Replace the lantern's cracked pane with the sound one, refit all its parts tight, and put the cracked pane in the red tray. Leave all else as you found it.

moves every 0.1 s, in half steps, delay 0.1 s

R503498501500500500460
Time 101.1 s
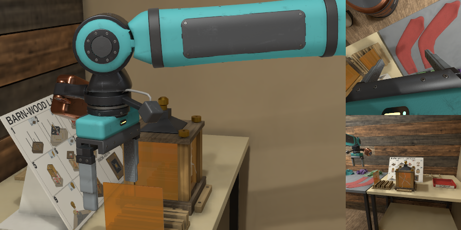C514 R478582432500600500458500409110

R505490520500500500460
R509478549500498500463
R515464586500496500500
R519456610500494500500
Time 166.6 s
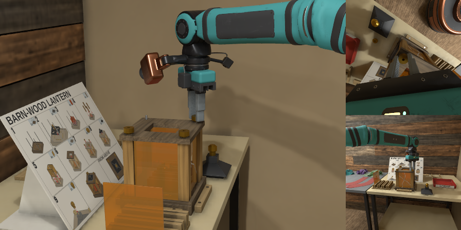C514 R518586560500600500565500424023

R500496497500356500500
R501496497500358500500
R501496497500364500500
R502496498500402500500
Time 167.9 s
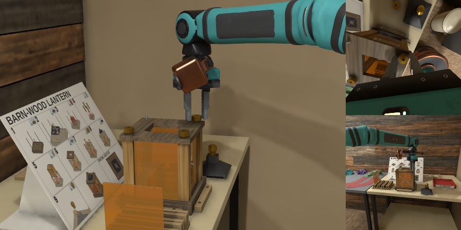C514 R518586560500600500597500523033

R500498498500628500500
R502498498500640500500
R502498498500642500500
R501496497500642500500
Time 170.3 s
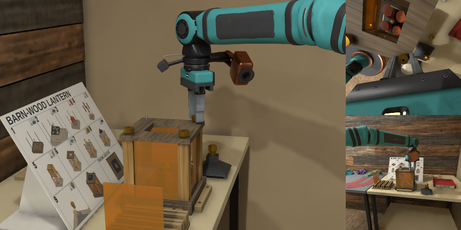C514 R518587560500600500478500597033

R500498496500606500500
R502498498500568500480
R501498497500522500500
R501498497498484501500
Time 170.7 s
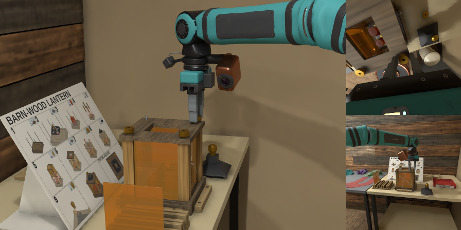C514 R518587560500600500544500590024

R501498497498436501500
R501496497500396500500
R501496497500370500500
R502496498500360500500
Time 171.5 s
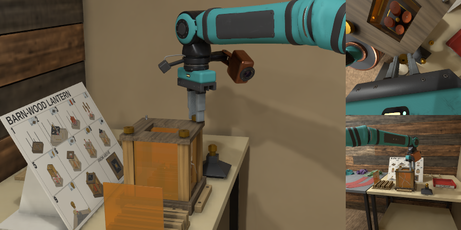C514 R518587560500600499433500574023

R501496499500356500500
R502496499501356502500
R501496497501356502500
R500496498500356502500
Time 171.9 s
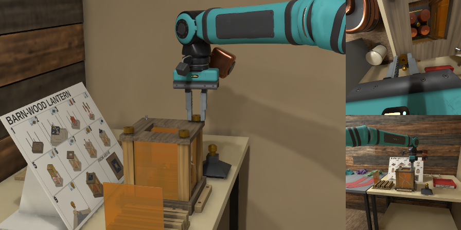C514 R518587560500600499401500511023

R500496498500356502500
R501496498499356502500
R501496498499356502500
R501496499500356503500
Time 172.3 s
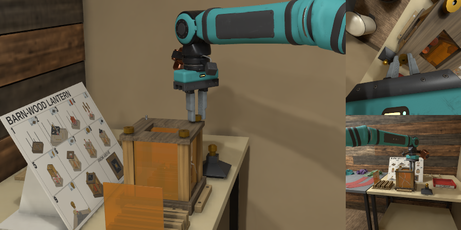C514 R518587560501600500432500427023

R499496498500356503500
R499496498499356503500
R500496498498356502500
R500496498498356502500
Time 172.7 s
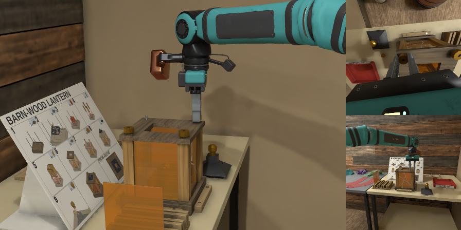C514 R518586560501600500508500400023

R500496498500356502500
R501496498500356500500
R499496497500356500500
R500496497500356500500
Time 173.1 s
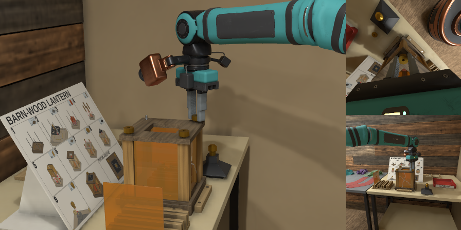C514 R518586560500600500579500439023

R501496497500356500500
R501496497500364500500
R502496498500402500500
hold
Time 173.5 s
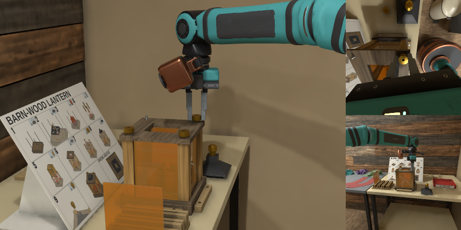C514 R518586560500600500599500515023

R501496496
hold
hold
R501496496498506499510
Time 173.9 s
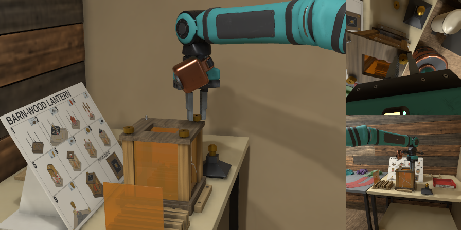C514 R518586560500600500596500529023

R501496496498520499500
R501496498500558500500
R500498498500598500500
R500498498500626500500
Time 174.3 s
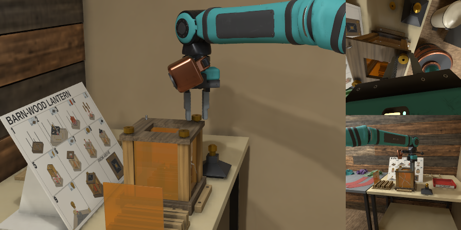C514 R518586560500600500599500511033

R502498498500638500500
R502498498500642500500
R501496497502644499500
R501496497502644499500
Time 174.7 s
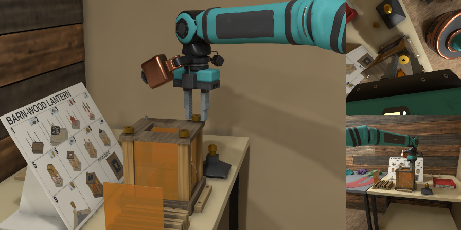C514 R518586560500600499578499438033

R501496496501642499500
R502498497502642501500
R502498496502642501500
R501498496502642500500
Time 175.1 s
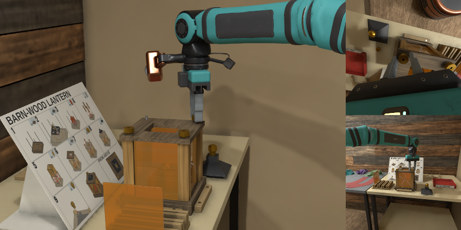C514 R518586560500600499497499400033

R500496498500642500500
R500496498500642500500
R501496497502644499500
R500498497502644499500
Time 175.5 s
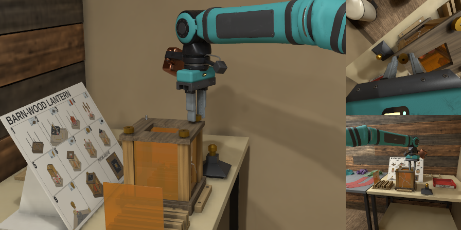C514 R518586560500600499432499427033

R501498496501642499500
R501498498500642500500
R501498498500642500500
R502496498500642498500
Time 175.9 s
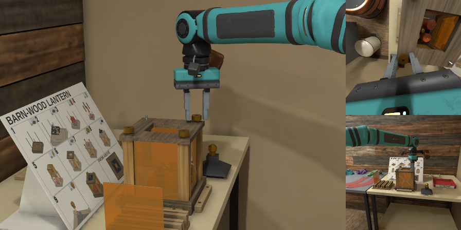C514 R518586560500600500401500511033

R502496498500642498500
R501496497499642498500
R501498497500644500500
R500498497500644500500
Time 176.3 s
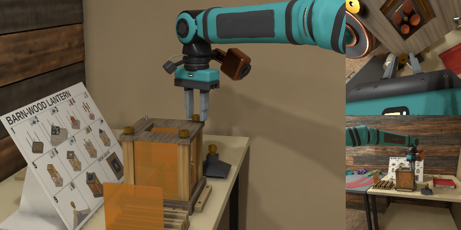C514 R518586560500600500432500573033

R500498497500644500500
R501496498498642499500
R500498498498636500500
R502498498500606500500
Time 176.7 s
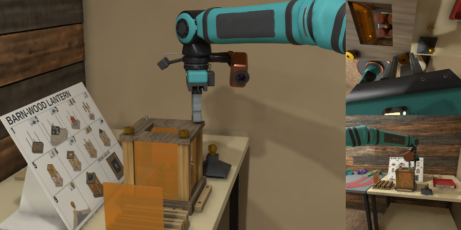C514 R518586560500600500508500600033

R502498498500568500480
R501496497500522500500
R501496497500484500500
R501496497500436500500
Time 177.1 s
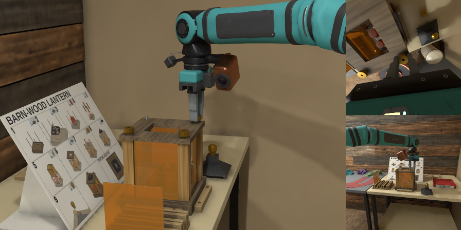C514 R518586560500600500544500590023

R501496497500396500500
R501496497500368500500
R502496498500358500500
R500496498500356500500
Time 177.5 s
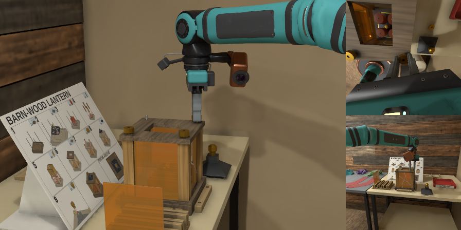C514 R518586560500600500478500597023

R500494498500356500500
R501494498500356500500
R501494498500358500500
R500494497500358500500
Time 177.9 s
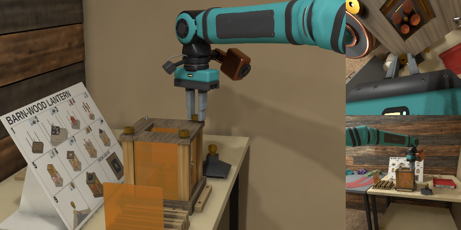C514 R518586560500600500419500558023

R501494497500356500500
R501494497500356500500
R500494498500356500500
R500494498500356500500
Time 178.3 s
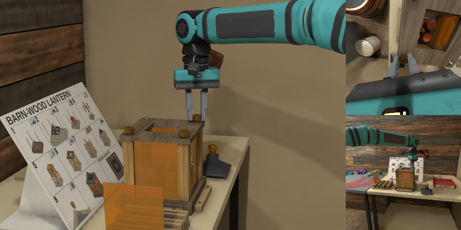C514 R518586560500600500405500470023

R501494498500356500500
R501492498499356502500
R500492497499356501500
R500492497498356501500
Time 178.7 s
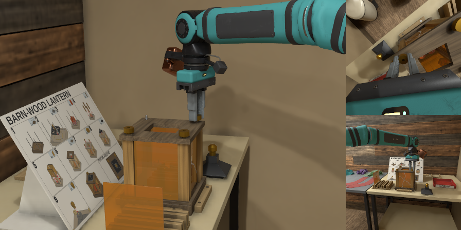C514 R518586560500600500458500409023

R501492497498356501500
R502492498498356500500
R500492498500356500500
R500492498500356500500
